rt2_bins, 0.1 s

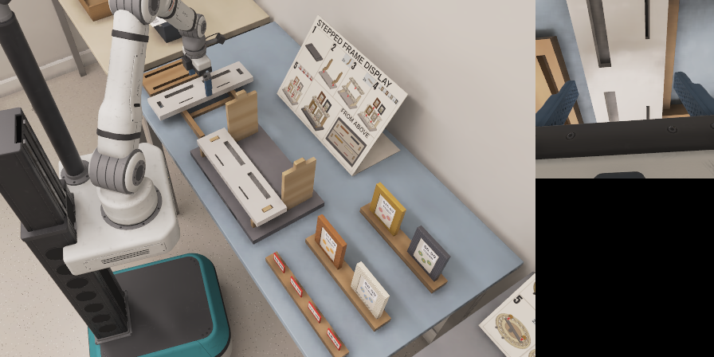R 337 435 74, 0 0 -100, 28 -96 0, 110. Base. Camera 205 -872 1252, 16 58 -80, 96 -27 0

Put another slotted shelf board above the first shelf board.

0 128 128 121 128 128 128 0 128 128 128
